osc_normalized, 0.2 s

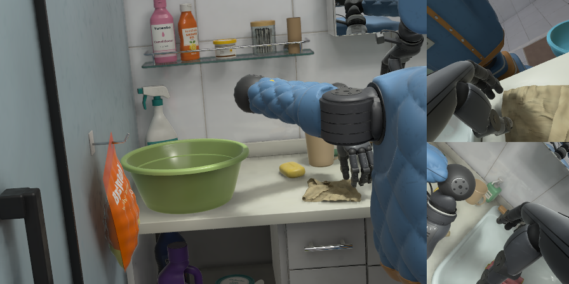R 463 9 255, 0 0 -100, 100 0 0, 96, tips 17 -13 122, 29 106 123, 6 107 125, -18 107 121. L 434 138 51, 2 1 -100, 99 16 2, 44, tips 17 -16 124, 26 -77 125, 6 -77 124, -15 -78 121. Camera -1225 650 567, 97 -10 -22, -12 -99 -8

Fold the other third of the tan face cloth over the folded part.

[0.000, 0.000, 0.000, 0.000, 0.000, 0.000, -1.00, 0.000, 0.000, 0.000, 0.000, 0.000, 0.000, 0.000, 0.000, 0.000, 0.000, 0.000, 0.000, -0.001, -0.006, 0.001, 0.000, 0.002, -0.040, 0.07, 0.000, 0.000, 0.000, 0.000, 0.000, 0.000, 0.000, 0.000, 0.000, 0.000, 0.000, 0.000]
